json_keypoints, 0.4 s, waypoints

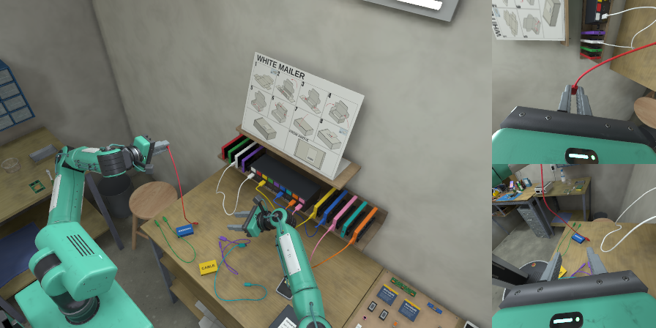R 597 23 231, -30 83 -47, 94 34 1, 51. L 523 277 497, 94 11 -34, -35 16 -92, 11. Base. Camera 72 -541 1256, 52 50 -69, 69 -73 -1
{"right": {"points": [632.7, -76.7, 287.7, 563.5, 11.0, 231.2, 630.0, 35.1, 231.6]}, "left": {"points": [410.9, 264.0, 537.3, 517.7, 279.5, 482.5, 528.6, 274.6, 511.3]}, "base": [0.0, 0.0, 0.000]}

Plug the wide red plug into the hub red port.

{"right": {"points": [576.1, -43.9, 272.2, 522.7, 54.7, 216.6, 592.3, 67.1, 216.8]}, "left": {"points": [408.7, 263.0, 665.5, 517.8, 278.0, 616.7, 524.8, 275.0, 635.7]}}
